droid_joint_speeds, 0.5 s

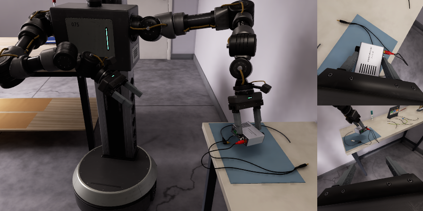R joints 75 -5 -78 105 -46 -31 -89, 403 262 174, 15 85 -51, 99 -13 7, 88. L joints 16 103 -29 106 -53 -10 -46, 417 675 105, 40 23 -89, 52 -85 2, 69. Torso joints 666. Camera 1184 487 600, -86 -15 -49, -17 98 1

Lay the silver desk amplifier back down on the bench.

[0.00, 0.00, 0.00, 0.01, 0.00, 0.00, 0.00, 0.20, -0.01, -0.07, -0.39, -0.18, 0.49, -0.03, -0.37, 0.46, 0.000]
